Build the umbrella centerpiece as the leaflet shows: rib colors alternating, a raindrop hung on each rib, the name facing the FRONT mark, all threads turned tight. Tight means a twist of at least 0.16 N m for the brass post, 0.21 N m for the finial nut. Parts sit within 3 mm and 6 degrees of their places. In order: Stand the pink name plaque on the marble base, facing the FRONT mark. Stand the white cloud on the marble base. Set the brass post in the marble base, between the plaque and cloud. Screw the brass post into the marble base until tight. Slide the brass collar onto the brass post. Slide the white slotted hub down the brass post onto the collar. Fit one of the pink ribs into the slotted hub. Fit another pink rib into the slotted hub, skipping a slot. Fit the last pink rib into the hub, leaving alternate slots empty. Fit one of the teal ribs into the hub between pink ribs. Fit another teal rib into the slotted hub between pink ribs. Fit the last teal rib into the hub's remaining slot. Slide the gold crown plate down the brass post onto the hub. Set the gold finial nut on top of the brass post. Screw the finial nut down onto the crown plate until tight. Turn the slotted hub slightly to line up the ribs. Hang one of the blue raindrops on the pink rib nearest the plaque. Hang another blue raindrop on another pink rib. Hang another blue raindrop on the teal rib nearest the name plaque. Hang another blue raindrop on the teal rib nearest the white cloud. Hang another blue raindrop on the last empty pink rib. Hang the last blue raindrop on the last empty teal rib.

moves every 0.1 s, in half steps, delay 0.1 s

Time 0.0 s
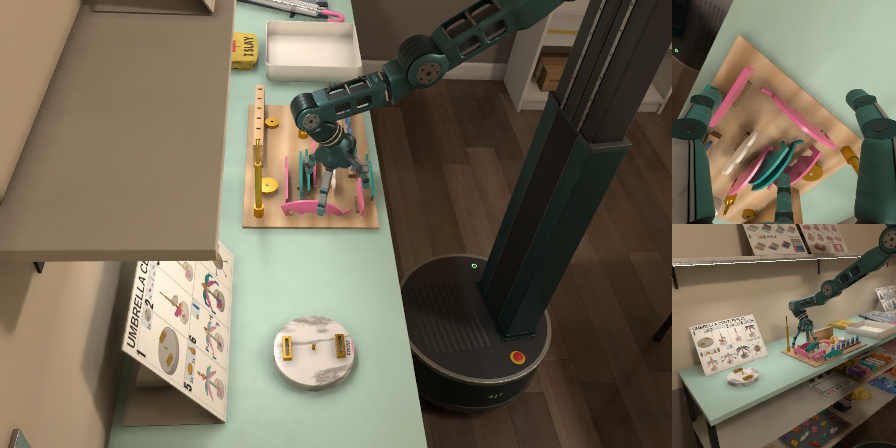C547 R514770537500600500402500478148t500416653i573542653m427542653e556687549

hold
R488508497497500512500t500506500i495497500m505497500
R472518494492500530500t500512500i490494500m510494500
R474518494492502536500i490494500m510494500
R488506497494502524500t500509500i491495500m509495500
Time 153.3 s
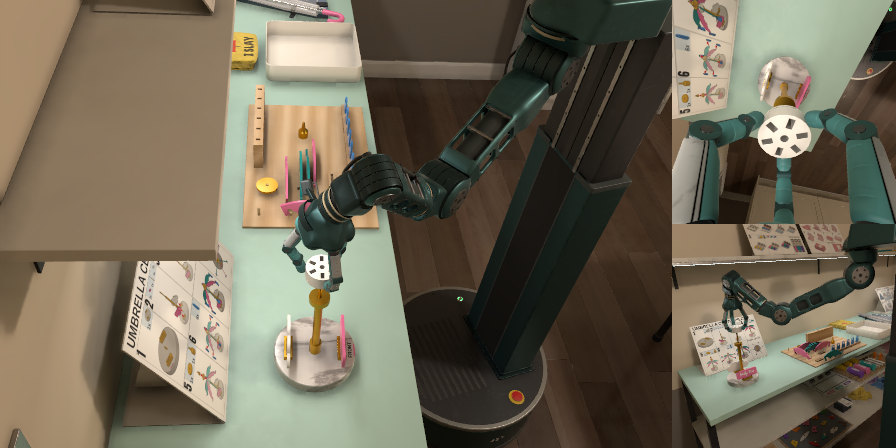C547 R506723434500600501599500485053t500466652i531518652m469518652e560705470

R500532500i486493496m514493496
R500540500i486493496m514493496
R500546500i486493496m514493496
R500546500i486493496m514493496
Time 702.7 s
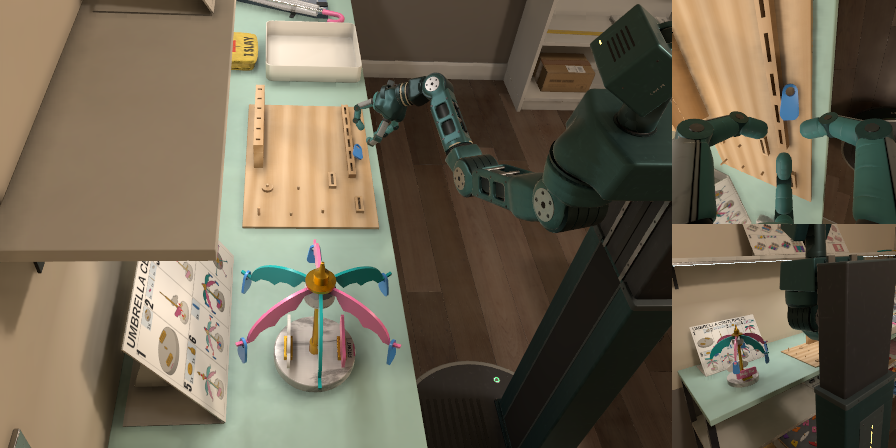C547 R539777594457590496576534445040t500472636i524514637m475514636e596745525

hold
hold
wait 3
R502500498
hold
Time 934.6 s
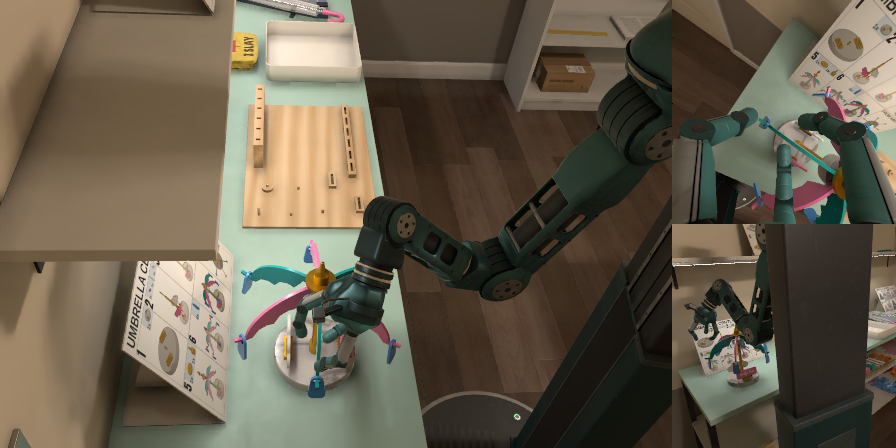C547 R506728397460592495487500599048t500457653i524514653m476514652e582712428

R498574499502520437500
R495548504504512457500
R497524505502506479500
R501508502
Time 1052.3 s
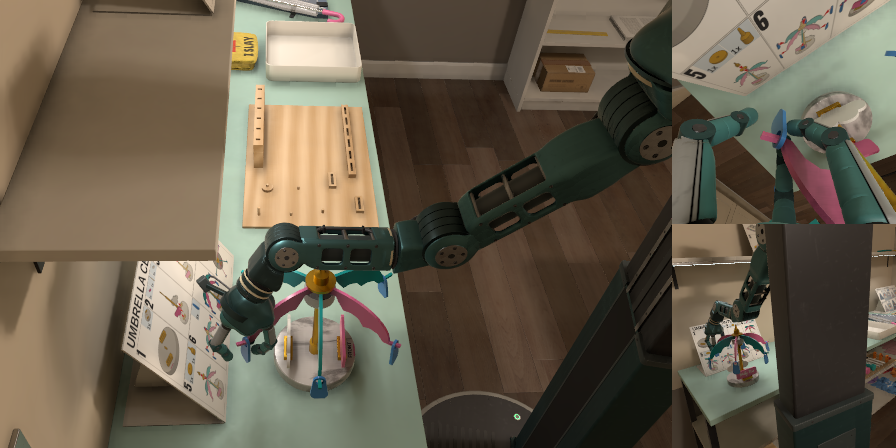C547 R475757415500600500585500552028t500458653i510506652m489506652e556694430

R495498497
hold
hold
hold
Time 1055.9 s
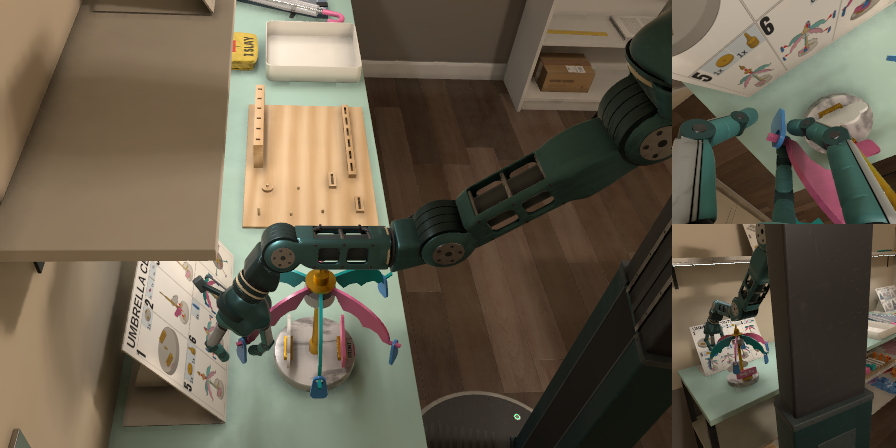C547 R474756414500600500585500552033t500458653i513508652m486508652e554692430

Ri508505501m492504501
hold
hold
Ri502501500
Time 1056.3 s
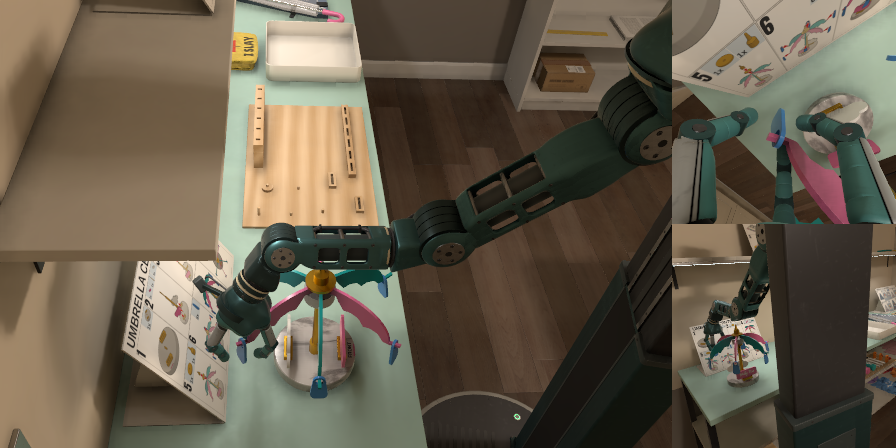C547 R474756414500600500585500552046t500457653i522513653m477513653e554692430

Rm499500500
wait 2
R500484500
R500466500
R500440500
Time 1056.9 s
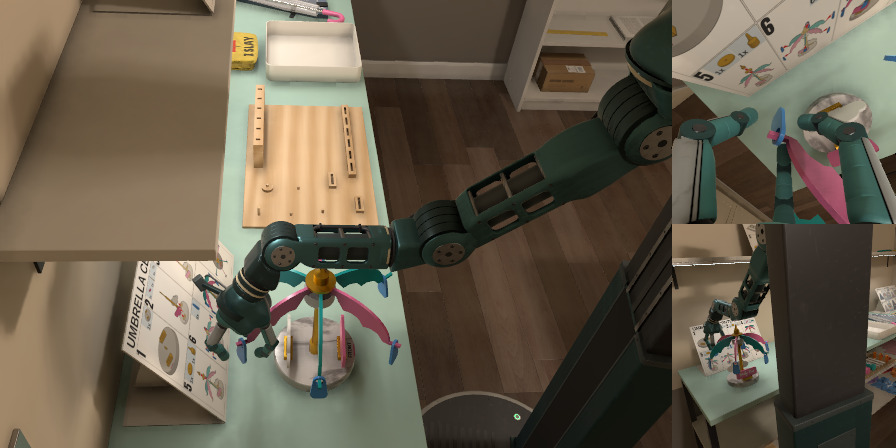C547 R474754414500600500585500553048t500457653i523513653m476514653e554692430

R501422502501498504500
R501406504506490521500
R504404507514480540500
R510406512528468552500
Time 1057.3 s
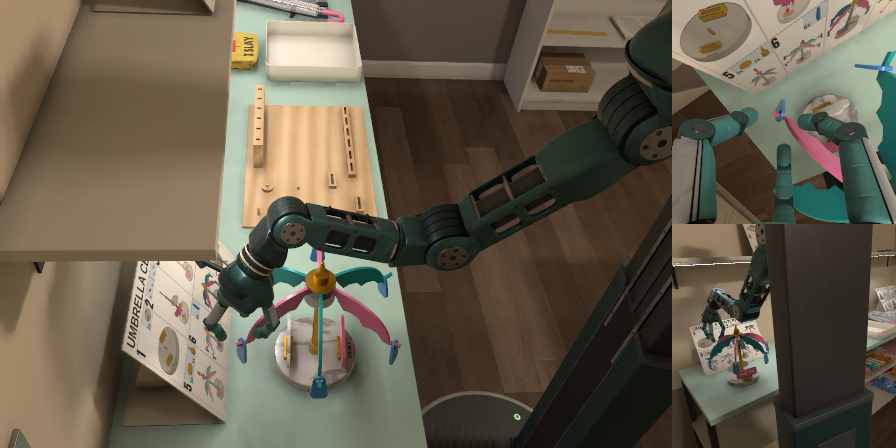C547 R473738415490599502582507556048t500457653i523513653m476514653e557695430

R511408517542458558500
R512412519554452557500
R513416523562452553500
R514422525569454548500
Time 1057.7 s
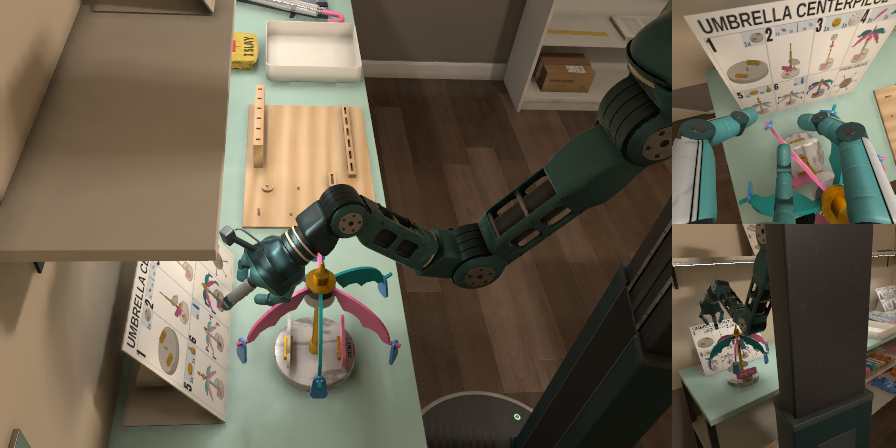C547 R475718419449583521557514581048t500457653i523513653m476514653e569705429

R516426526571458543500
R519430528575460540500
R519432530578462537500
R522440531582466532500
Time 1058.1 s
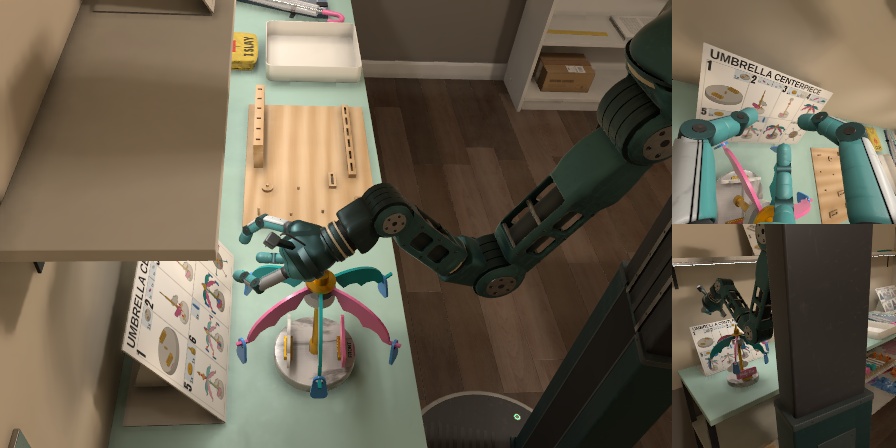C547 R477702425419548535530482594048t500457653i523513653m476514653e580711429

R522444533583468527500
R524450532585470525500
R526456532586470522500
R531464533589472517500
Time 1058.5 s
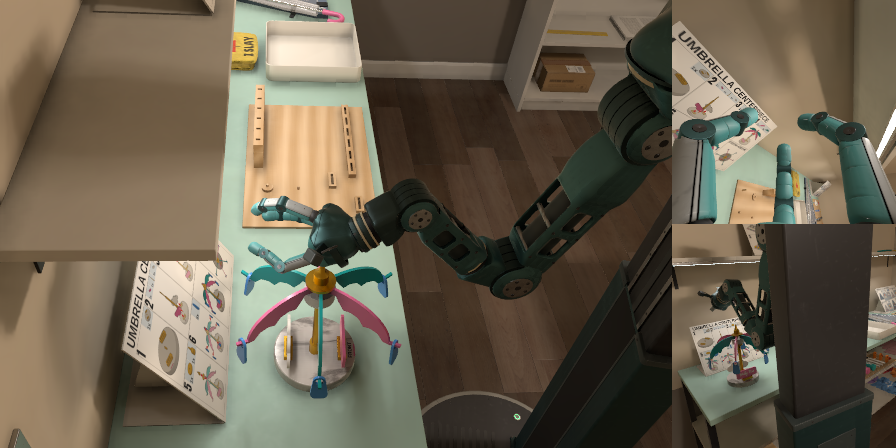C547 R482690431406510532518436574048t500457653i523513653m476514653e589715432

R533470532589474513500
R533478532590476509500
R534484531592476506500
R536492531590476502500
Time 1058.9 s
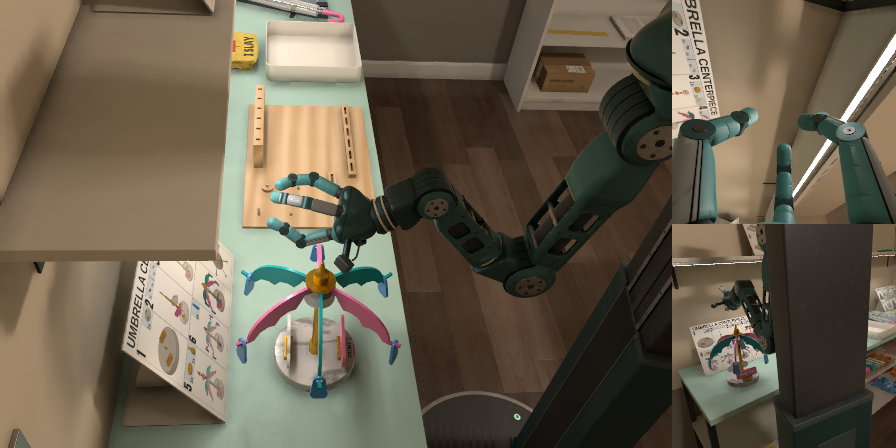C547 R488684437401487511515404525048t500457653i523513653m476514653e597718435

R540500530591476498500
R544508529592478493500
R545516526591478490500
R547526524590476486500
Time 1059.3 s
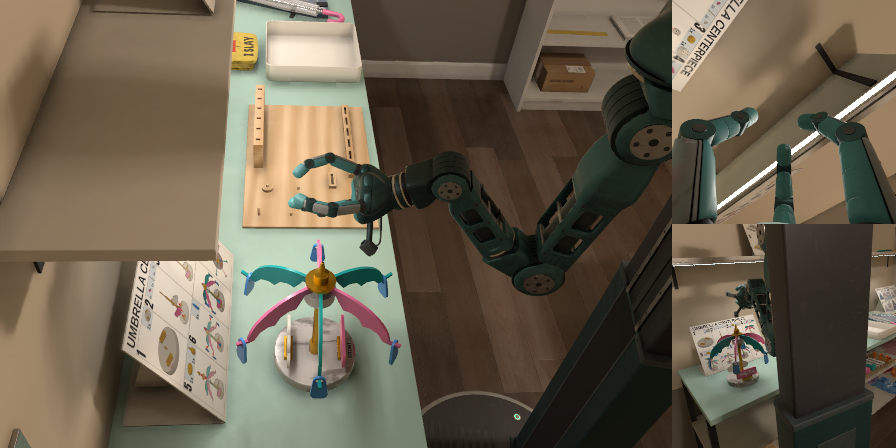C547 R497684443401490486514408465048t500457653i523513653m476514653e603719437

R547532524589474482500
R548540521587472476500
R549548519584470473500
R553556516580468468500
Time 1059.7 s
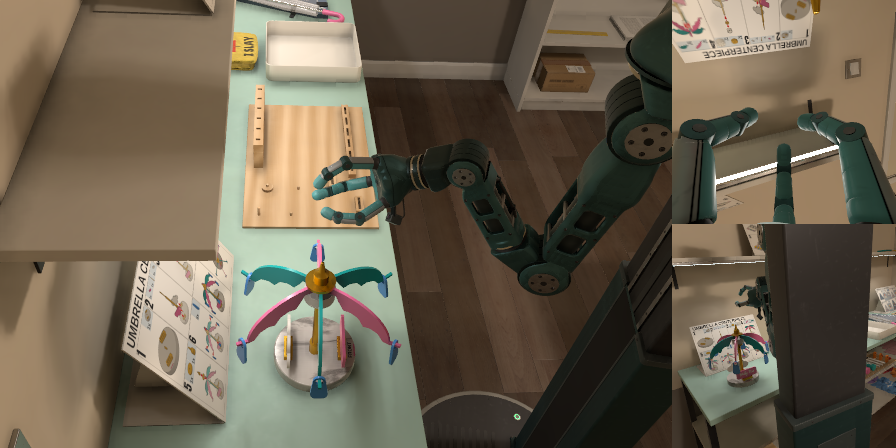C547 R507692447407518470515443420048t500457653i523513653m476514653e607719438

R553564511579464464500
R556570506576460461500
R557576502570454456500
R560580499565450453500
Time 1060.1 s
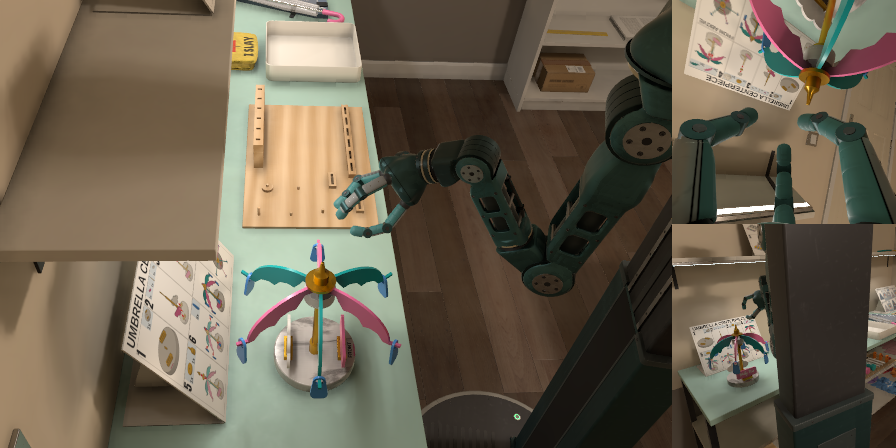C547 R519707449425558468530486406048t500457653i523513653m476514653e609720438

R560580497561446453500
R556584500556446450500
R552586505555444448500
R543588510549446448500
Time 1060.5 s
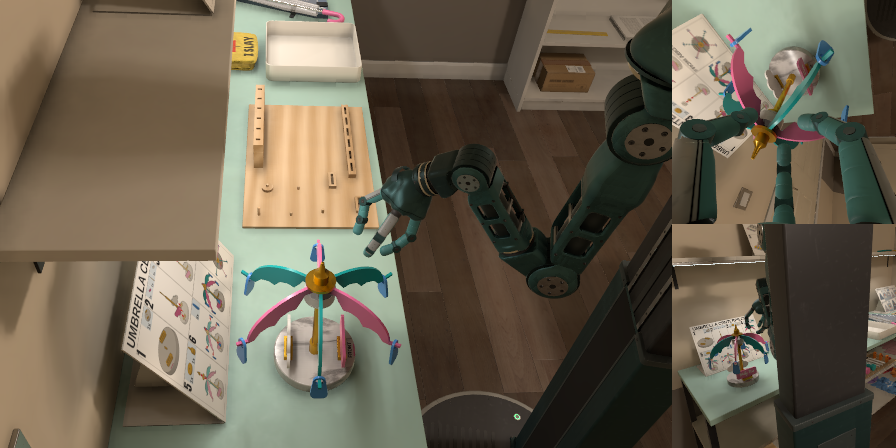C547 R532724449462590478562508422048t500457653i523513653m476514653e611720437

R531586514543450450500
R519570513530462462500
R509550510517474474500
R504526505509488487500
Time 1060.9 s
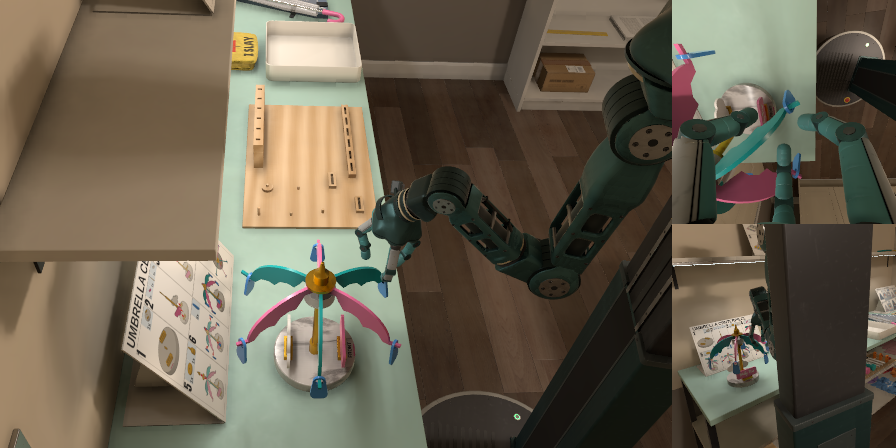C547 R538741452496600497585502447048t500457653i523513653m476514653e610720436

hold
hold
hold
R500500500
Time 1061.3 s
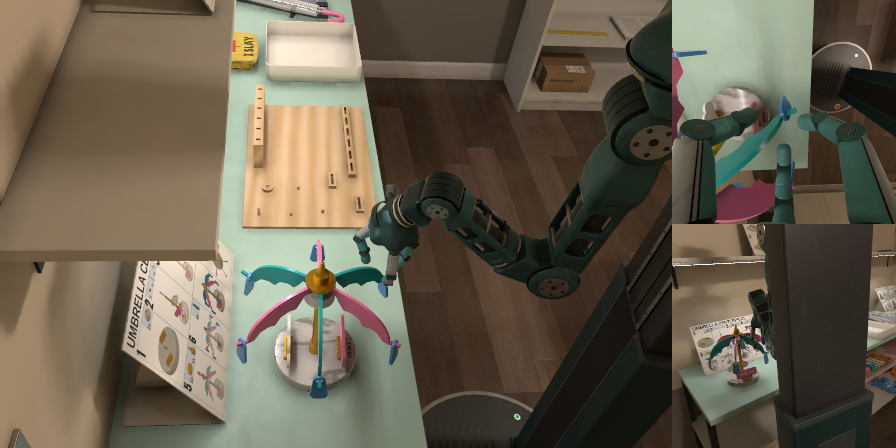C547 R539743453500600500587500450048t500457653i523513653m476514653e610720436

Rt500515500i511506500
hold
Ri511507500
Ri507504500
hold
